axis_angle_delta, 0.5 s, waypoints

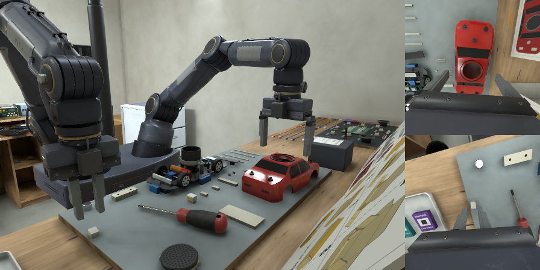R 458 -311 68, 0 0 -100, 15 99 0, 25. L 621 122 116, 0 0 -100, 99 -10 0, 110. Base. Camera 882 -495 298, -64 74 -23, 76 65 -1

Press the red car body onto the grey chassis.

right position: 0.0 0.0 -1.5; rotation: -0.42 -0.81 -0.41 0.2
left position: 0.0 0.0 0.0
base: 0.0 0.0 0.0
